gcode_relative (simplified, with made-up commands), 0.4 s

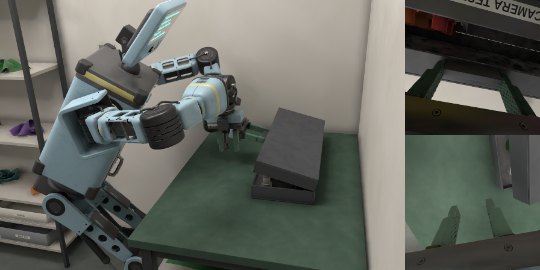R 481 -205 166, 8 -1 -100, 96 -25 8, 40. L 611 10 118, 95 -23 -22, 24 97 0, 80. Base. Camera 493 -1457 718, -7 92 -37, 100 6 -5

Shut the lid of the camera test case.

T2 G91 G1 X-6.1 Y1.6 Z-24.9 A0.3 B0.4 C-0.3 S73.7
